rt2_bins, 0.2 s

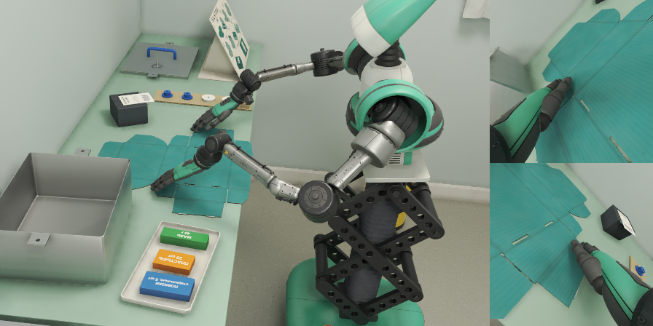R 530 -223 817, -8 -2 -100, 98 19 -9, 30, tips 56 104 74, 27 143 97, 4 155 100, -17 145 97, -40 123 85. L 593 171 817, -7 2 -100, -98 17 7, 29, tips 56 -104 74, 27 -144 97, 4 -153 102, -18 -145 97, -40 -123 85. Base. Camera 387 1567 1814, 3 -85 -53, -99 -8 7

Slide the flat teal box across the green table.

0 106 124 128 128 128 129 177 128 128 128 128 128 128 128 128 128 128 128 128 128 128 128 103 124 128 126 128 131 179 128 128 128 128 128 128 128 128 128 128 128 128 128 128 128 128 128 128
